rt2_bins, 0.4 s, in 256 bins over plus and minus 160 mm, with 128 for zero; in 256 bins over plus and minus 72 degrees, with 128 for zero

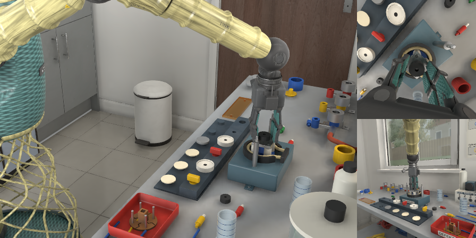R 901 -300 120, 0 0 -100, 100 6 0, 44. Camera 680 -1482 747, -1 90 -45, 100 2 1

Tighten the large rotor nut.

0 129 128 128 128 128 214 155
